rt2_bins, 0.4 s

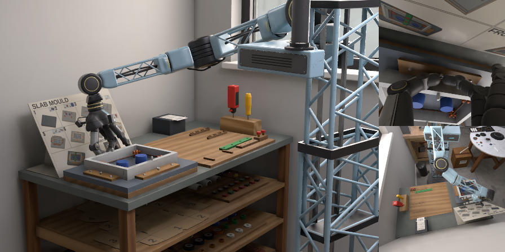R 661 441 920, -20 -10 -97, 41 -91 1, 3, tips 0 -15 159, 30 116 164, 0 11 160, -30 116 165. Base. Camera -1216 1608 1543, 75 -63 -23, -64 -76 -1

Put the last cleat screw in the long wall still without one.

0 128 128 128 128 128 128 237 128 125 128 128 128 128 128 132 128 128 128 128 128 128 128
